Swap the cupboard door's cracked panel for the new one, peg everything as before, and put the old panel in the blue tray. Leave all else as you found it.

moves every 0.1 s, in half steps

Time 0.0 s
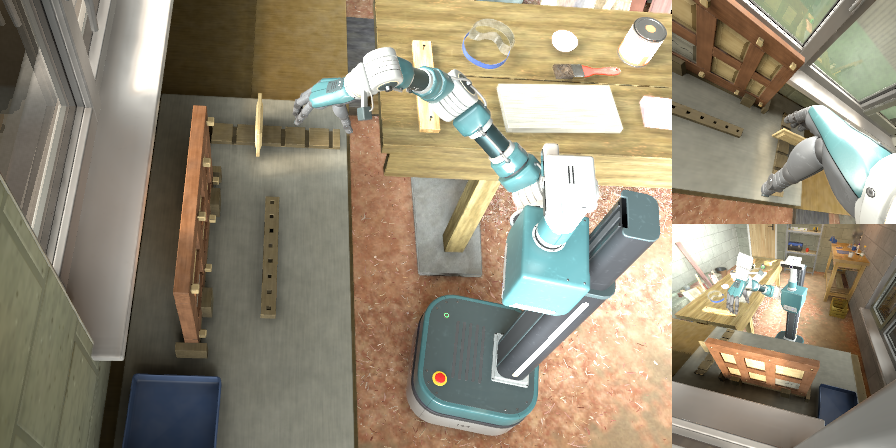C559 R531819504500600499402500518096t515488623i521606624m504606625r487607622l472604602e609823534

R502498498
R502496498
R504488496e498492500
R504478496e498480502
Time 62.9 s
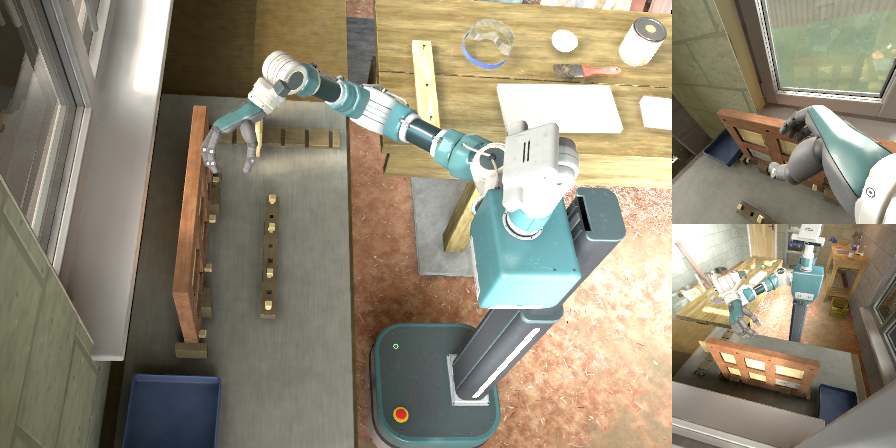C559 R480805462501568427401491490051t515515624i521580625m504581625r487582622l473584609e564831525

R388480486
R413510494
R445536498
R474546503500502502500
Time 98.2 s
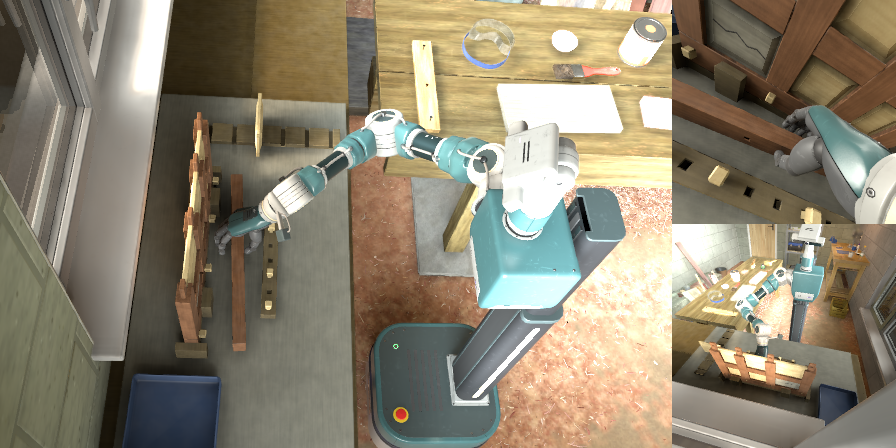C559 R488885456495598481400495499045t515535623i521594625m504595625r487595622l473595607e573850524

R504494497500500522500
R504494499500500522500
R502496500499500516500
R502498498
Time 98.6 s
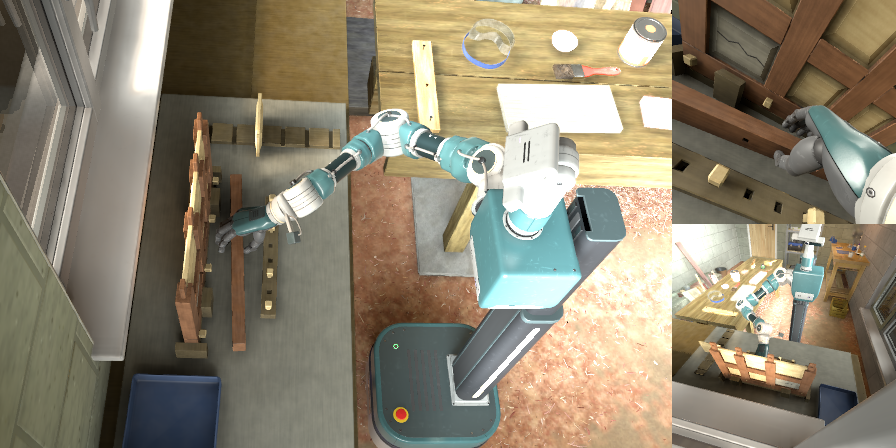C559 R488885456481596481402481499045t515535623i521594625m504595625r487595622l473595607e578852526

hold
hold
R504478497t500491501i500497500m500497500r500498500l500497501e495486507
R506456499i500491500m500492500r500492500l500492502
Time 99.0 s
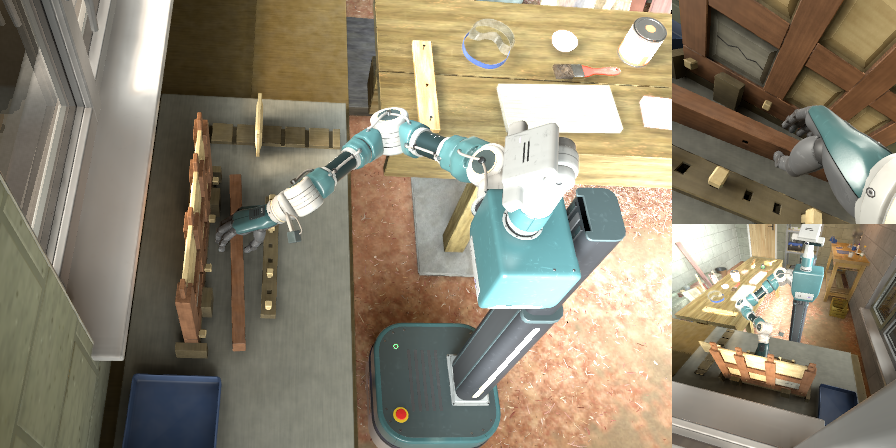C559 R488881456481596481402480499047t515531623i521592625m504593625r487594622l473592608e577852526

R507436497i500488500m500488500r500489500l500487502
R508424490502500500500t500494501i500488500m500488500r500489500l499489500
R509410470506498497500t501491500i500499500m500496500l499498499
R507404450509496492500t501498500i500499500m500501500r500495500l499501499
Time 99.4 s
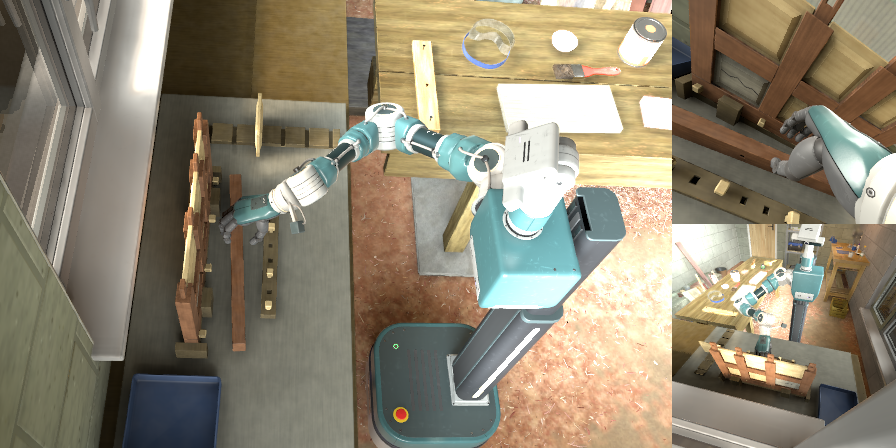C559 R489865453483597483402482498046t515521624i521582625m504582625r487582622l472581609e572846526

R508396431510494490500t500494500i500496500m500495500r500495500l500499500
R508392421512492488500i500494500e419444436
R509388417512492488500t500496500e416428422
R509386417512492490500
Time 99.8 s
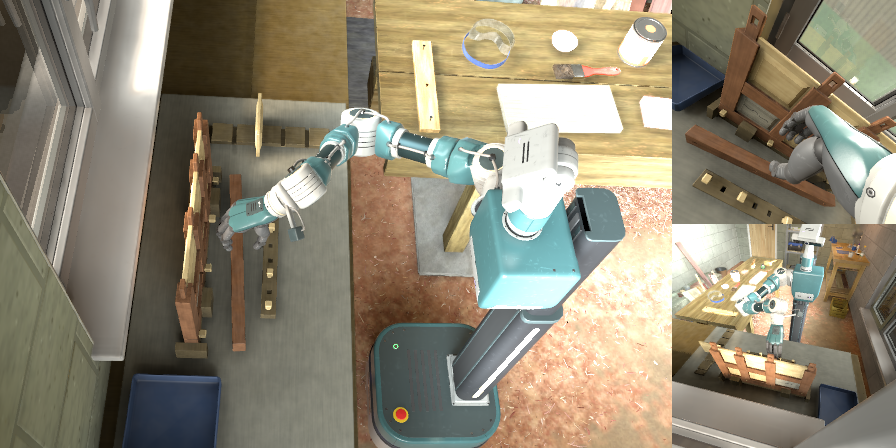C559 R490842437492599490401491492044t515518624i521577625m504576625r487577622l473579609e555835512

R507386417512492490500
R497390419512492488500
R461410432512494490500
R421438450509496492500
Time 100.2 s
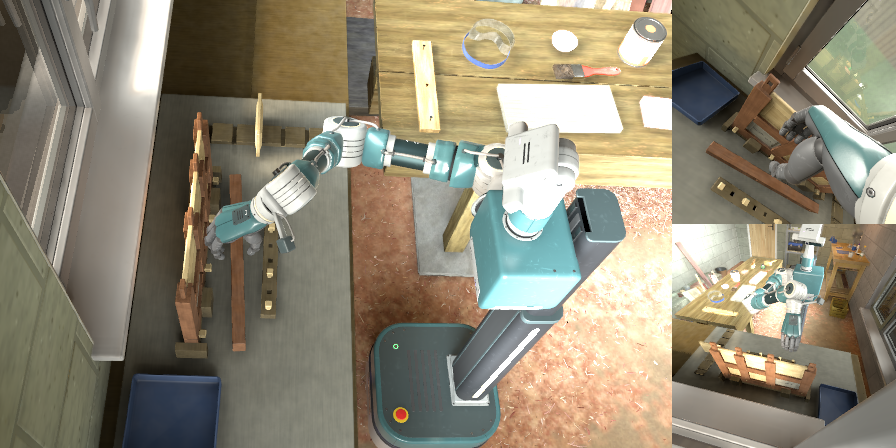C559 R486821421501600499401500486045t515517624i521577625m504576625r487577622l473579609e543817491

R402472476
R402498496
R421508504
R448508504
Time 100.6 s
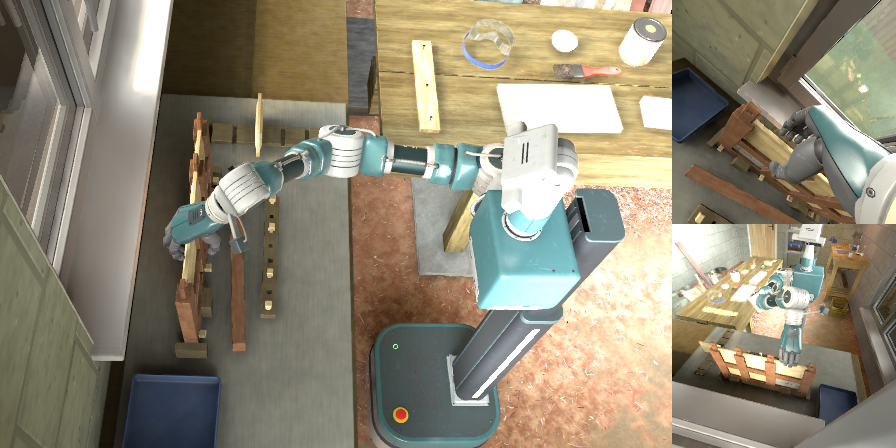C559 R468820420503600500401502486045t515517624i521577625m504576625r487577622l473579609e541809479

R470504502501500504500
R484504501
R494502499
hold
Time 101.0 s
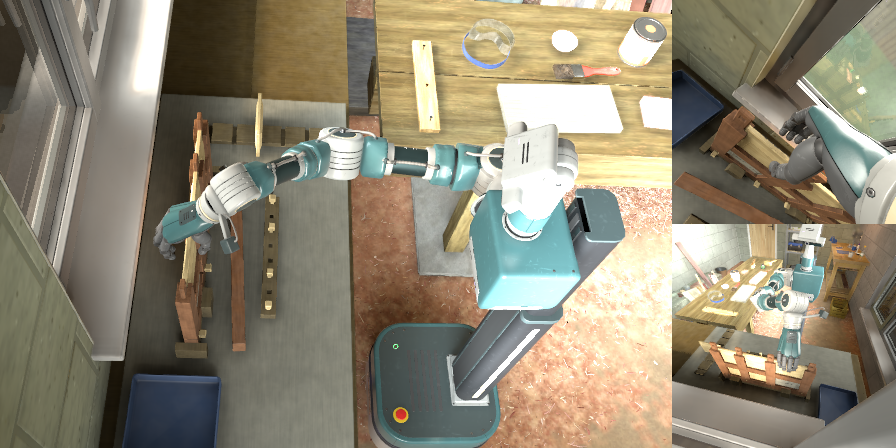C559 R464820420501600500401501485045t515517624i521577625m504576625r487577622l473579609e540808477

hold
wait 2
R502518498t500504500i500495500m500495500r500494500l500496500
R502536498
R502544500t500504500i500495500m500495500r500494500l500496500
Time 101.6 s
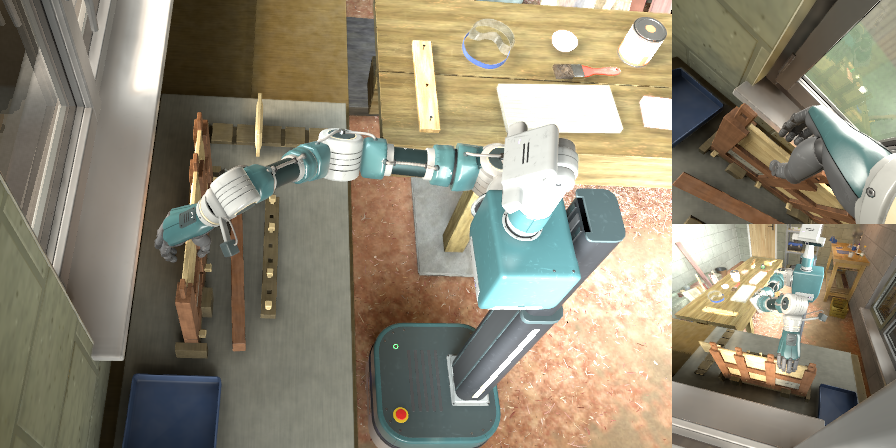C559 R463824420501600500401501486038t515520624i521573625m504573625r487573622l473576609e540811477

R502538498t500504500i500495500m500495500r500494500l500496500e502518510
R502528498500502500500i500495500m500495500r500494500l500496500
R502516498t500504500i500495500m500495500r500494500l500496500
Rt500504500i500495500m500495500r500494500l500495500
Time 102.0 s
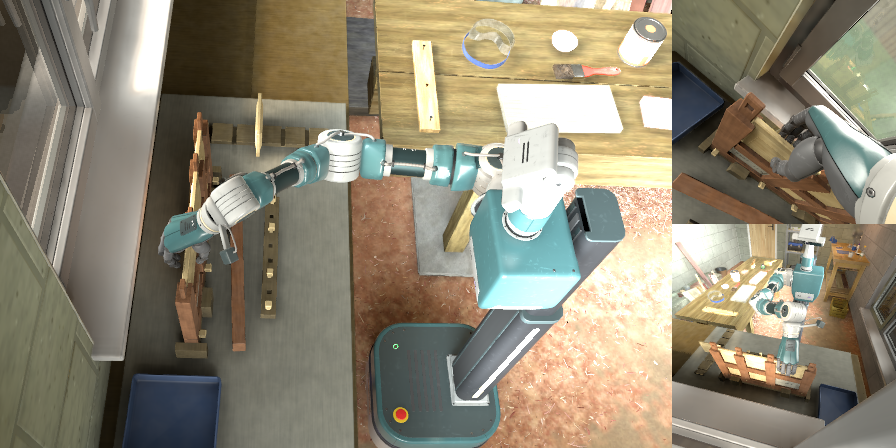C559 R463831420501600500401501486029t515524624i521567625m504567626r487566622l473571609e541814479

Rt500504500i500495500m500495500r500494500l500495500
Rt500504500i500495500m500494500r500494500l500495500
Rt500504500i500495500m500494500r500494500l500495500
Rt500504500i500495500m500494500r500494500l500494500
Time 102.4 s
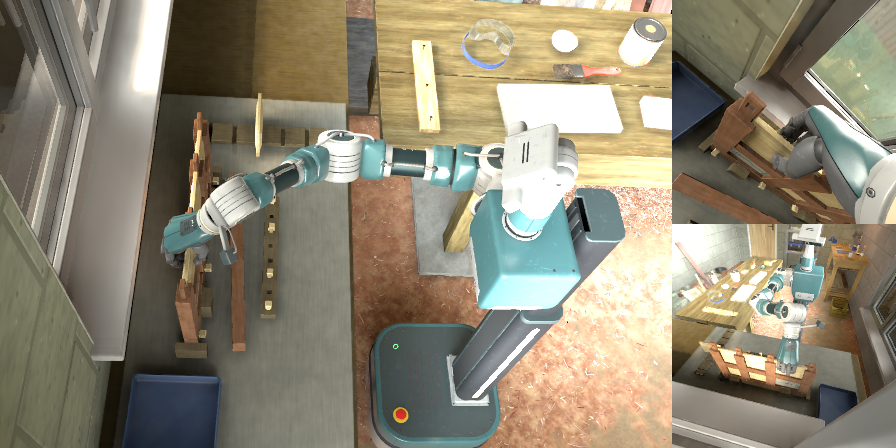C559 R463831420501600500401501486017t515528624i521561626m504560626r487558622l473565609e541814479

Rt500505500m500494500r500494500l500494500
Rt500504499i500497499m500499499r500497499l500493500
R504500499t501513496i500494497m500498498r500497499l500494500
Rt502521493i499490496m500496497
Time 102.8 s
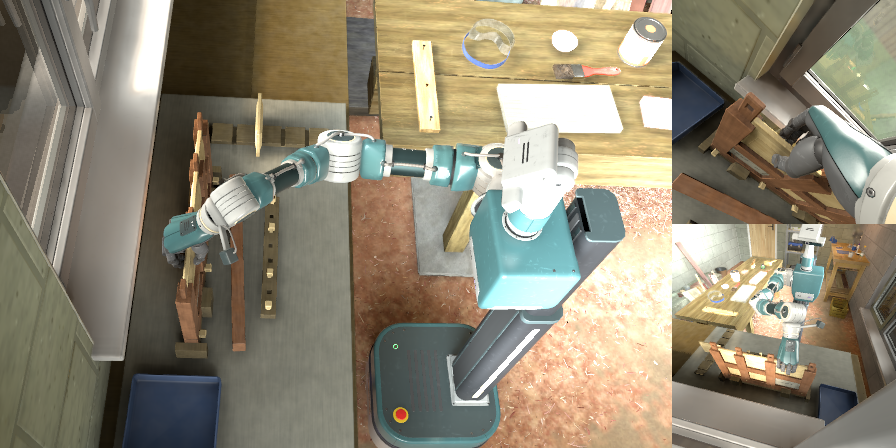C559 R463831420501600500401501486015t515529625i521559626m504558626r487555622l473558610e541814479

Rt502523492i499488496m500494497r501496499
R504496497t502523492m500493497r501495498
R502484498l500499500
R502468498t501522492i500487495
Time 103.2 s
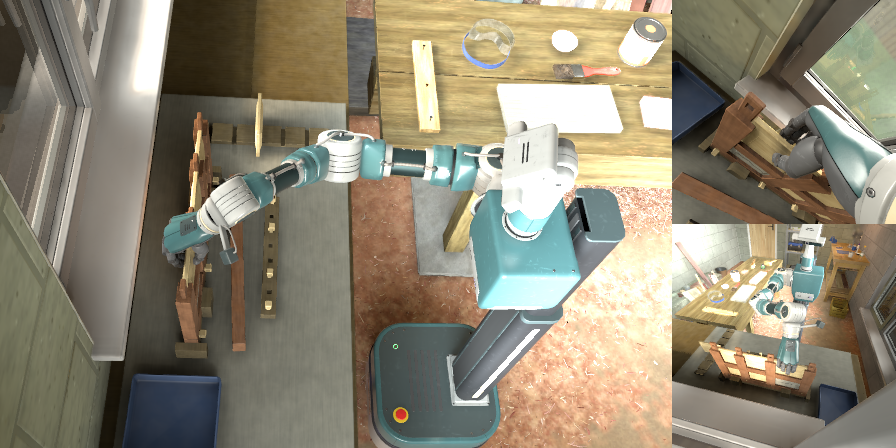C559 R463830421501600500401501486013t516531624i521559625m504557625r487555622l473555610e541814479

R504444499
R504424499
R504410499
R504402499
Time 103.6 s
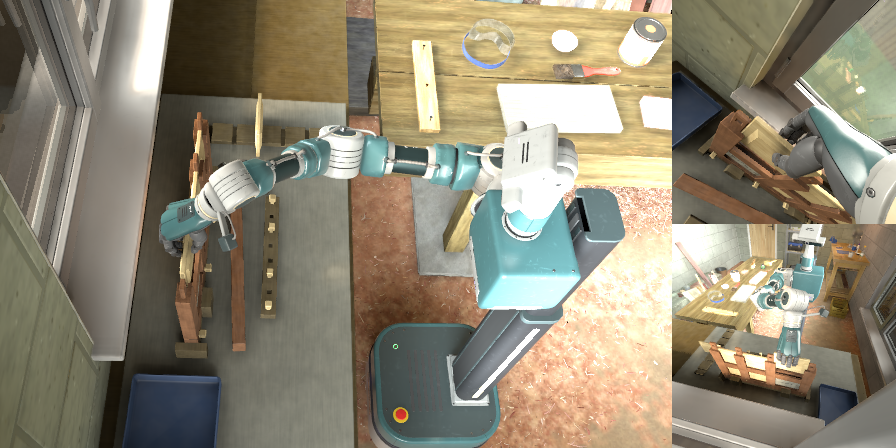C559 R463816421501600500401501486013t516530624i522559625m504557625r487554622l473554610e540805476

R507400503
R518406507
R551430523502500502500e507470529
R587458543e509492584
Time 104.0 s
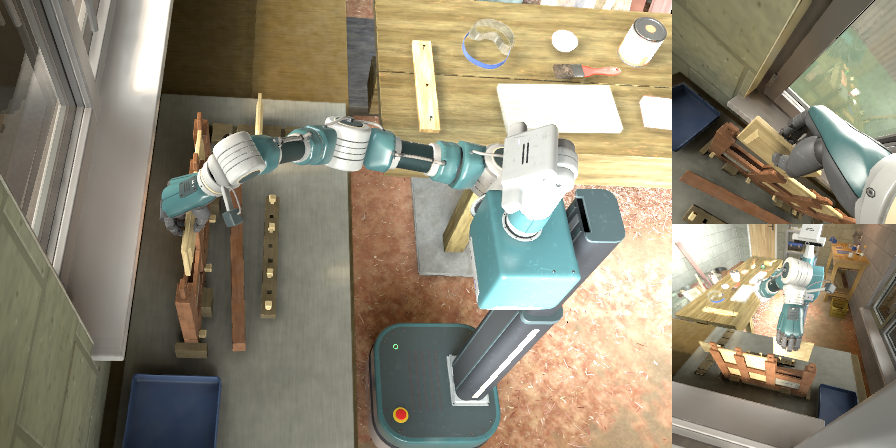C559 R468797423501600500401501486013t516531624i522559625m504557625r487554622l473554610e542794475

R610488567e513518614
R615508582e520534620
R594532598e534534628
R568544613e546538628
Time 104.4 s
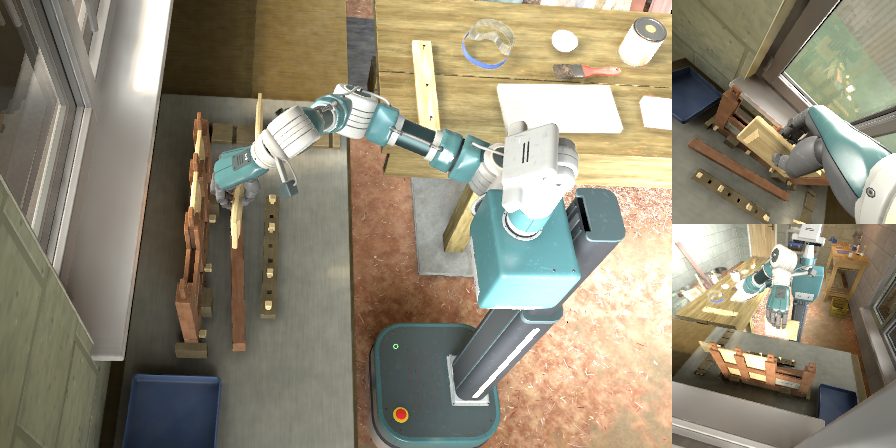C559 R489798440499600500401499486013t516531624i522559625m504557625r487554622l473554610e546799501

R545554624e558550624
R534558628e566554614
R530560629e575550606
R530558627e585546598
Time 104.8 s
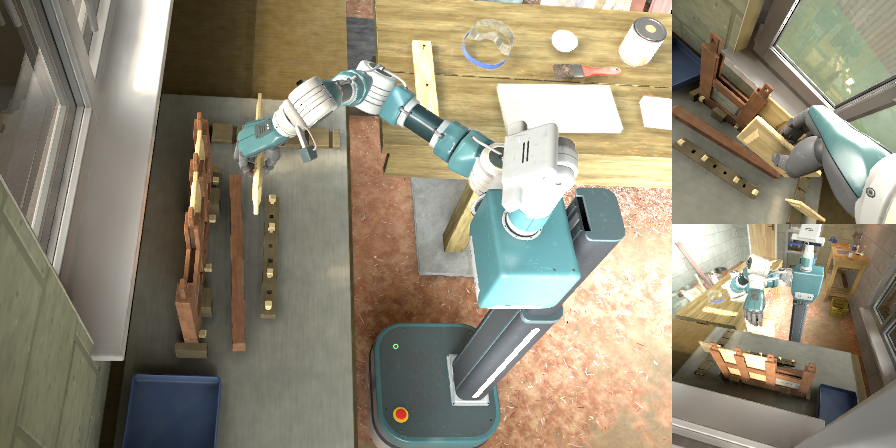C559 R496808464500600500401500486013t516531624i522559625m504557625r487554622l473554610e560809526

R530556627500500498500e594538590
R528556627
R528556627t499523492m501495498
R528556627
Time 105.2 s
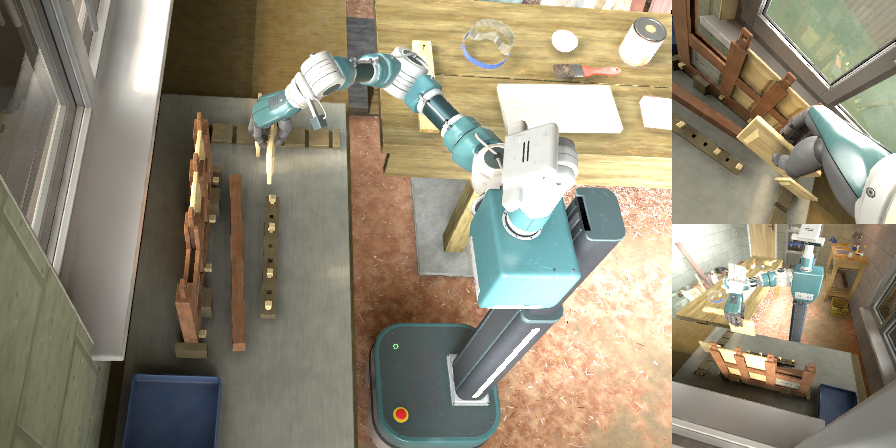C559 R503822495501600500401501486013t516531624i522559625m504557625r487554622l473554610e581816543

R528556627500500498500
R528558627
R527560625
R524568620
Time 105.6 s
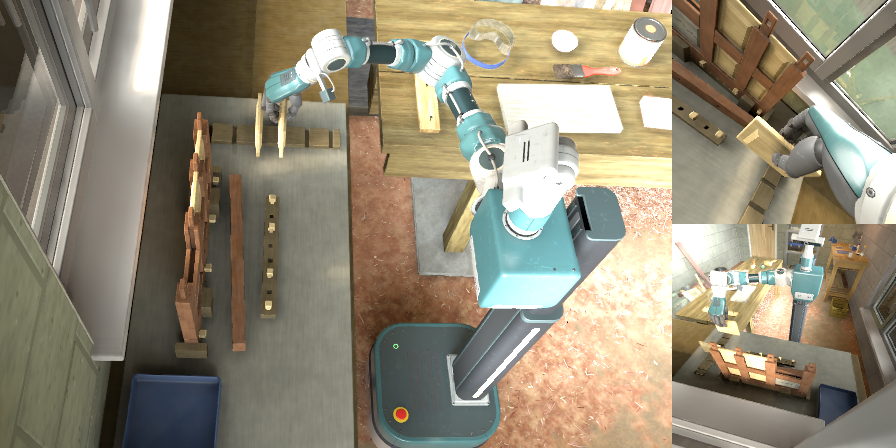C559 R508835523502600499401502486013t516531624i522559625m504557625r487554622l473554610e604814553

R518584607
R509598590
R502598567
R498590543
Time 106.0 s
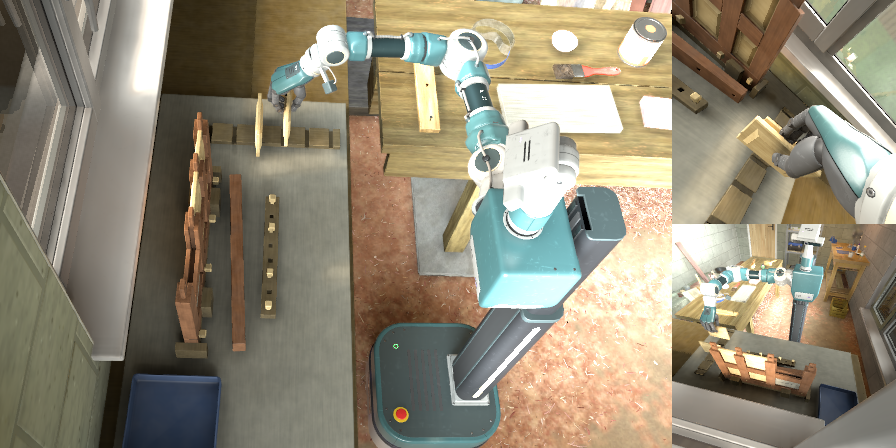C559 R511855543502600499401502486013t516531624i522559625m504557625r487554622l473554610e615811555

R496568523
R498544511
R499524506
R500512502
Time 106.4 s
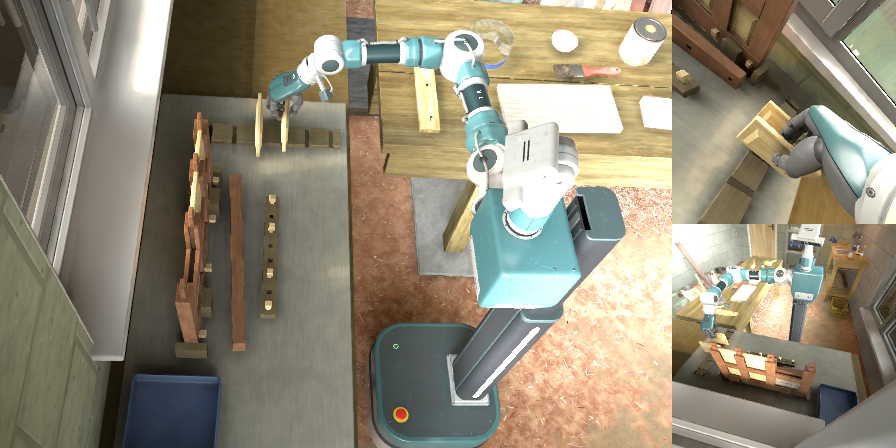C559 R510866547502600500401502486013t516531624i522559625m504557625r487554622l473554610e614812555

R502504500
R502500498
hold
hold
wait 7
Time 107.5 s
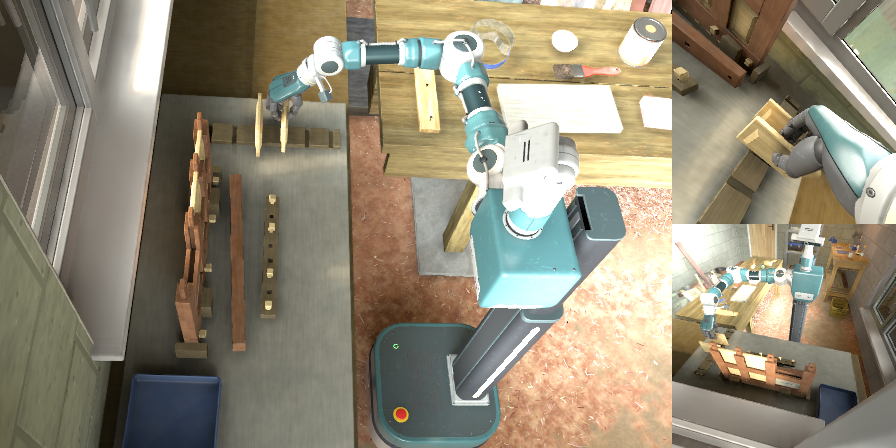C559 R509867547502600500401502486013t516531624i522559625m504557625r487554622l473554610e614813555

R503504493502496502500
R504512489503494504500
R504518491503496504500
R502518498
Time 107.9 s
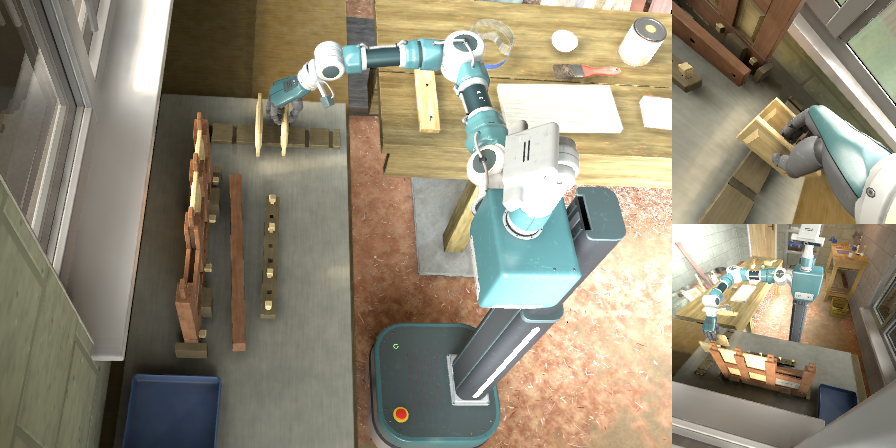C559 R510870546500600501401500484013t516531624i522559625m504557625r487554622l473554610e615812555

R502514498
R502512498
hold
hold
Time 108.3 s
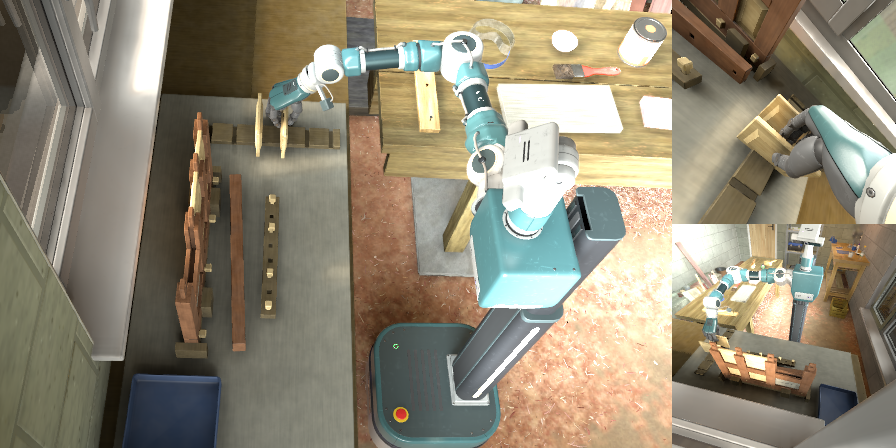C559 R509873546500600501401500484013t516531624i522559625m504557625r487554622l473554610e614813555

hold
Rt499512497i499493498m500497499r501497499
Rt500501500i500499500m500499500r500499500
Rt500499500i500501500m500501500r500501500l500501500
Rt500499500i500502500m500502500r500502500l500502500
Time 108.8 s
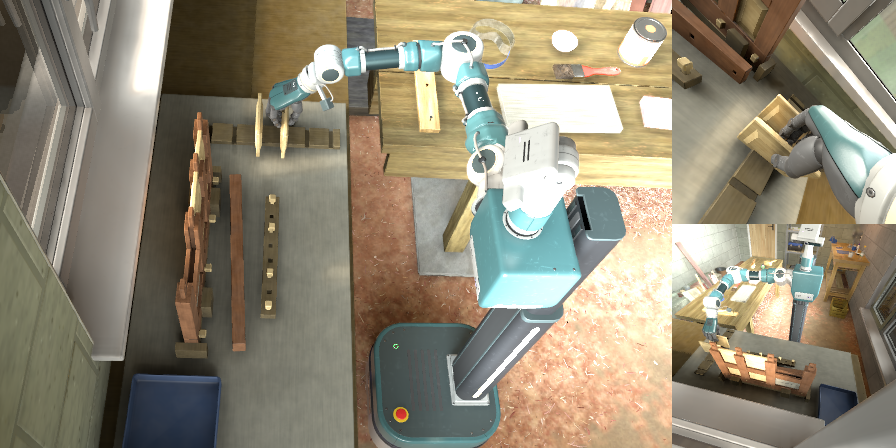C559 R510873546500600501401500484016t516528625i522560626m504558626r487555622l473555609e615813555

Rt500499500i500502500m500503500r500503500l500503500
Rt500498500i500503500m500503500r500503500l500504500
Rt499493500i500508500m500510500r500510499l500507500
R502494498t499489500i500513500m500512500r500515500l498518500
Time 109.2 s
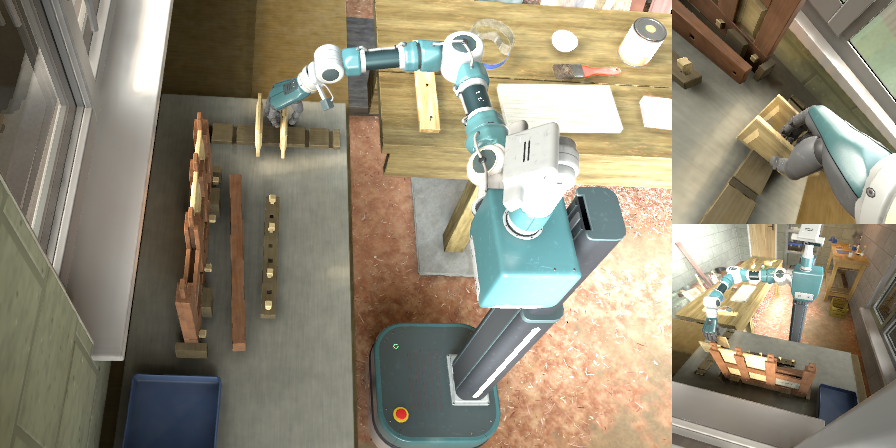C559 R510873546500600501401500484027t516524625i522566626m504565626r487562622l473561610e615813555

R504478497t499486500i500516500m500516500r500518500l498521500
R503456495t500491500m500513500l500516500
R502434487r500510500l501510499
R498424470i499502500
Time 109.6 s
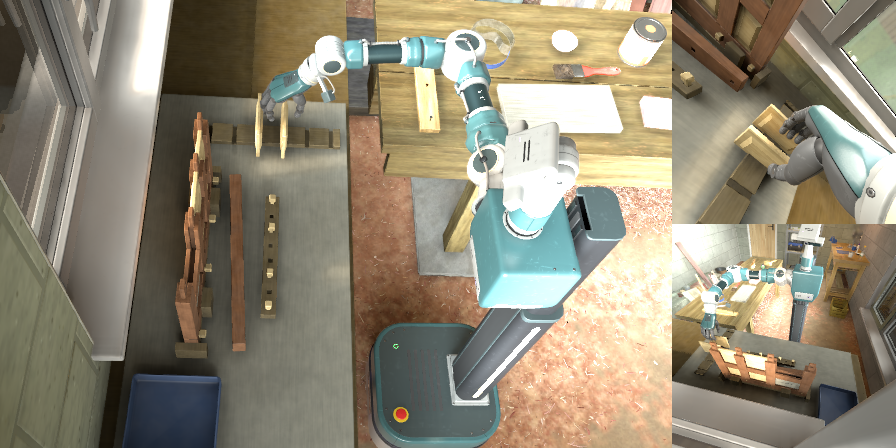C559 R509862545500600501401500484052t515513625i522580626m504580626r487579622l472582609e615812555

R493438430
R488462390
R484476369
R483478363e440534485
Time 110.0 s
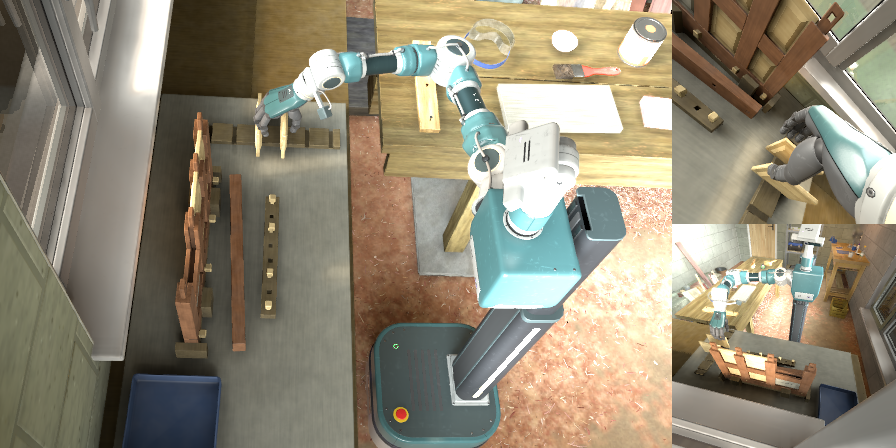C559 R506854522500600501401500484053t515513625i521580626m504580626r487581622l472583609e609816554

R484478361e427534477
R486478360e419534470
R486478360
R484478361
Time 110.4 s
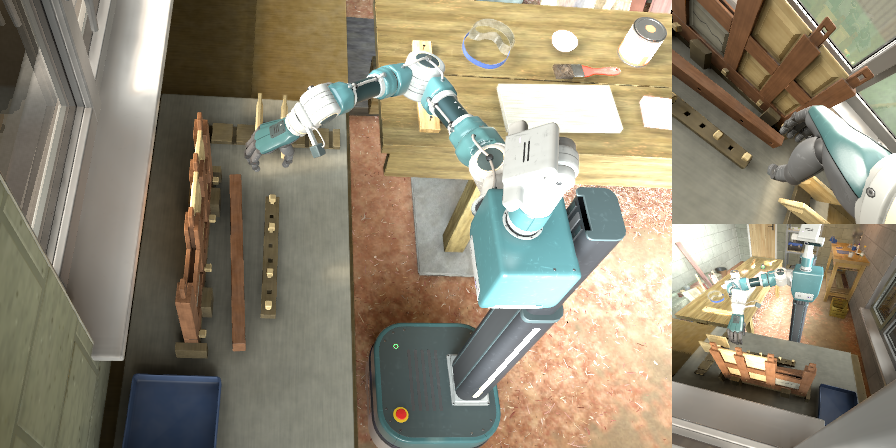C559 R503850496500600501401500484053t515513625i521580626m504580626r487581622l472583609e591823547

R484480361498502498500
R484480361
R484478361
R486478360
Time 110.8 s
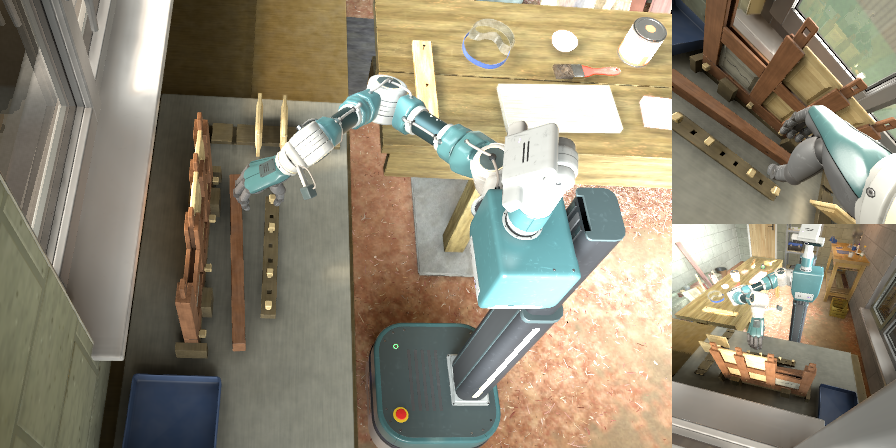C559 R498846463501600501401501485053t515513625i521580626m504580626r487581622l472583609e569828532

R486478362e413492404
R485480363
R483480363
R475482366
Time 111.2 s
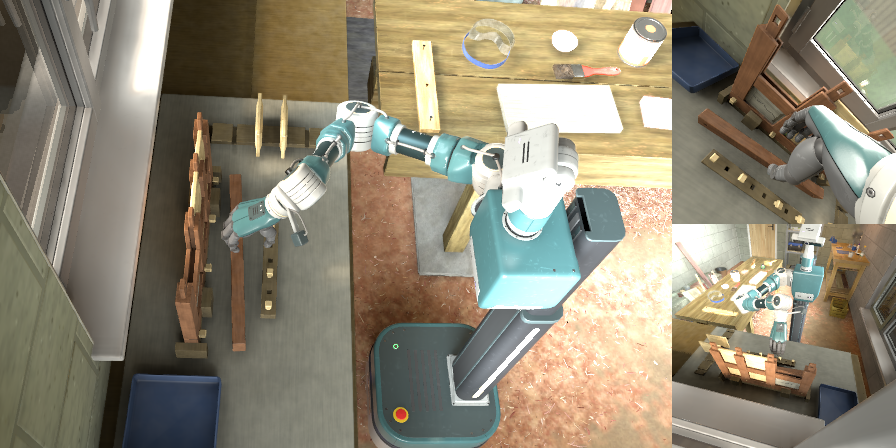C559 R494842434501600501401501485053t515513625i521580626m504580626r487581622l472583609e552826510

R443486389
R412494419500502500500
R397504458
R398508488e487478452
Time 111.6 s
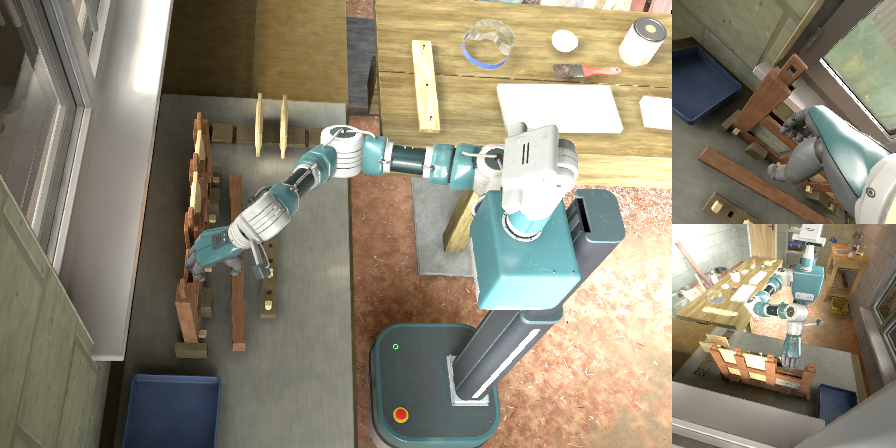C559 R475841419502600501401502485053t515513625i521580626m504580626r487581622l472583609e543822488

R420506505
R446504506
R468504504
R482502503
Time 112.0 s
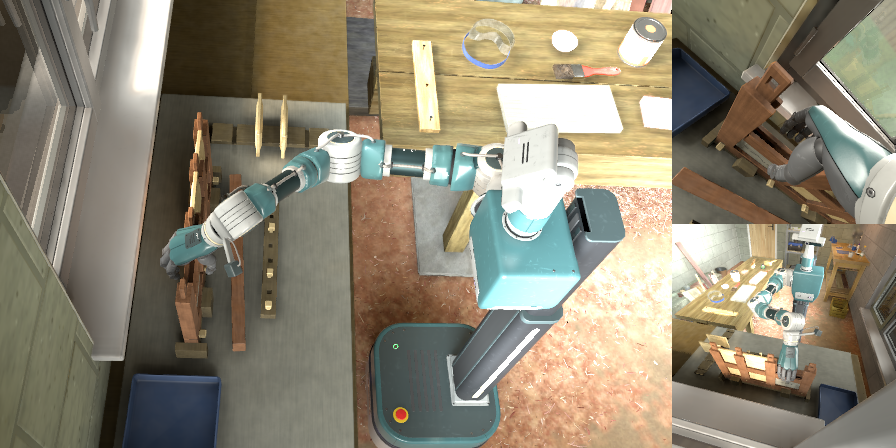C559 R465842420502600501401502486053t515513625i521580626m504580626r487581622l472583609e542819482

hold
hold
hold
R502500498
hold
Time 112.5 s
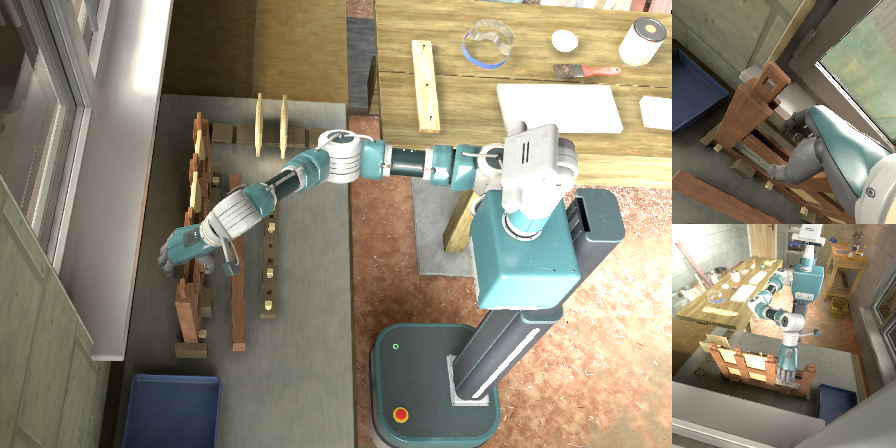C559 R464842420501600501401501486053t515513625i521580626m504580626r487581622l472583609e542819482

hold
hold
R502512500t500506500i500494500m500494500r500495500l500494500
R502526500
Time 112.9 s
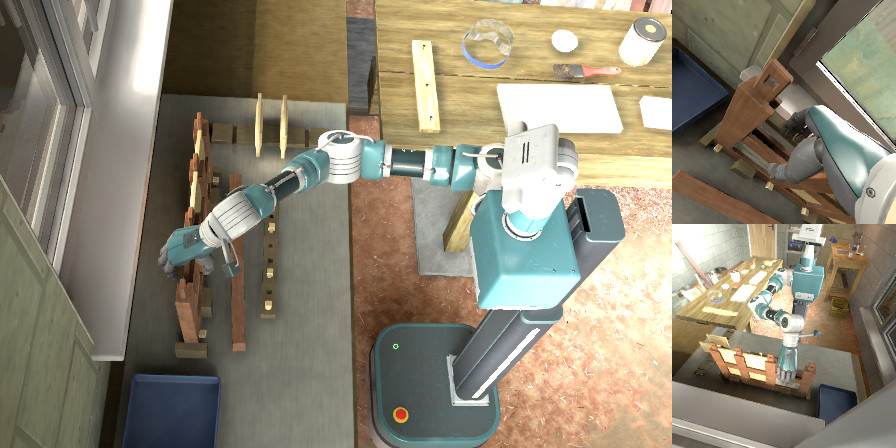C559 R464844420501600501401501485047t515515625i521577626m504577626r487579622l472580609e542819482

R500530500t500506500i500494500m500494500r500495500l500494500
R500524498t500505500i500493500m500494500r500494499l500494500
R502516498t499505500i500493500m500494500r500494499l500494500
R502512500t499505500i500493500m500494500r500494500l500494500
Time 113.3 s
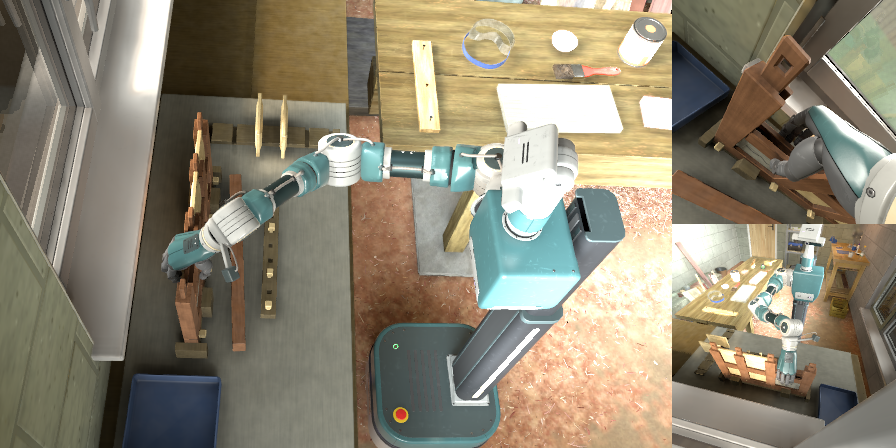C559 R463849420501600501401501485033t515522625i521569626m504570626r487571621l472572609e542822483

Rt500506500i500493500m500494500r500495500l500495500
Rt500506500i500493500m500494500r500495500l500495500
Rt500501499i500498499m500494499r500495500l500495500
Rm500494500r500495500l500495500
